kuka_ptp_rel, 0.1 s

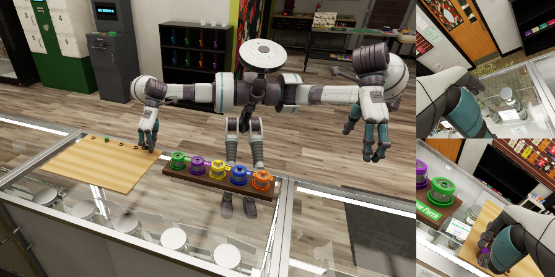R joints -35 78 95 129 73 -84 46, 537 -538 45, 3 -2 -100, 94 -34 4, 11, tips 21 39 153, 34 69 155, 9 72 154. L joints 145 39 -73 87 76 -95 45, 832 172 264, 0 0 -100, -100 0 0, 119, tips 21 14 152, 30 -130 154, 6 -130 154. Torso joints 283. Base. Camera 1462 -301 678, -84 2 -54, 1 100 2

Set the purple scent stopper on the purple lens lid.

R: PTP_REL {A1 0.53, A2 1.86, A3 0.33, A4 -0.41, A5 0.25, A6 -1.20, A7 1.15}
R: GRIP(0.0)
R: SET_thumb({thumb_x 0.8, thumb_y 3.5, thumb_z -0.8})
R: SET_index({index_x -0.8, index_y -1.0, index_z -0.8})
R: SET_middle({middle_x 0.0, middle_y -1.9, middle_z 0.1})
